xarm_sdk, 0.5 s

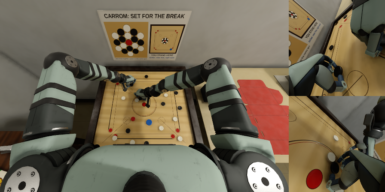R 459 28 1, 0 1 -100, 51 86 1, 25, tips 12 14 91, 13 65 91, 5 37 57, -8 34 51. L 570 100 10, 0 -1 -100, -70 71 0, 15, tips 14 -20 90, 14 -58 91, 6 -37 59, -8 -34 53. Base. Head 0 62. Camera 121 1 682, 47 0 -89, 0 -100 0
right.set_servo_cartesian([458.6, 28.1, 0.8, 179.6, 0.0, 149.5])
right.set_gripper_position(262)
right.move_thumb(12.4, 13.6, 90.6)
right.move_index(13.3, 64.9, 91.1)
right.move_middle(5.5, 37.1, 56.8)
right.move_ring(-8.4, 34.4, 51.1)
left.set_servo_cartesian([569.5, 99.7, 9.8, -179.8, -0.4, -135.5])
left.set_gripper_position(158)
left.move_thumb(13.9, -19.8, 90.0)
left.move_index(14.1, -58.3, 91.0)
left.move_middle(5.5, -36.5, 59.2)
left.move_ring(-8.4, -33.9, 52.9)
base.move(0.0, 0.0, 0.0)
head.move(-0.1, 62.0)

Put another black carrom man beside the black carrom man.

right.set_servo_cartesian([398.2, 7.6, 23.6, 179.7, 0.0, 159.7])
right.set_gripper_position(300)
right.move_thumb(12.2, 10.5, 90.5)
right.move_index(12.8, 67.8, 91.1)
right.move_middle(5.5, 36.9, 61.7)
right.move_ring(-8.4, 34.1, 55.1)
left.set_servo_cartesian([507.1, 67.6, 24.9, -180.2, -0.1, -141.8])
left.set_gripper_position(0)
left.move_thumb(13.9, -23.1, 89.2)
left.move_index(15.1, -54.2, 90.1)
left.move_middle(5.5, -36.6, 55.6)
left.move_ring(-8.4, -34.4, 49.5)
base.move(-0.1, 0.1, 0.0)
